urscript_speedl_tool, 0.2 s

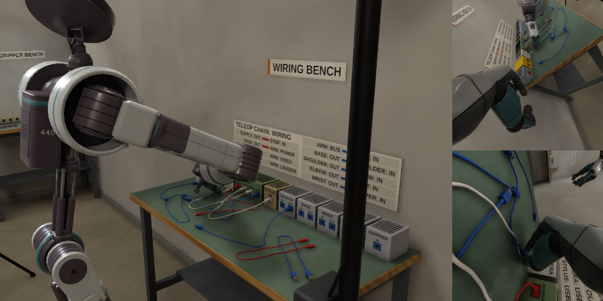R -59 712 1858, 56 71 43, -60 -1 80, 3, tips 21 41 153, 24 73 156, 9 55 80. L -402 533 2236, 24 92 30, -80 1 61, 15, tips 25 -34 133, 26 -83 135, 8 -54 93. Base. Camera 739, 0 27 96, 100 2 0

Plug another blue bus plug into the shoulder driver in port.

speedl(in_tool([-0.030, 0.011, -0.039, 0.00, 0.00, 0.00]), a=5) # right
rq_move(255) # right
set_thumb([0.000, 0.000, 0.000]) # right
set_index([0.000, 0.000, 0.000]) # right
set_middle([0.000, 0.000, 0.000]) # right
speedl(in_tool([0.000, 0.000, 0.000, 0.00, 0.00, 0.00]), a=5) # left
rq_move(224) # left
set_thumb([0.000, 0.000, 0.000]) # left
set_index([0.000, 0.000, 0.000]) # left
set_middle([0.000, 0.000, 0.000]) # left
set_base([0.000, 0.000, 0.00])
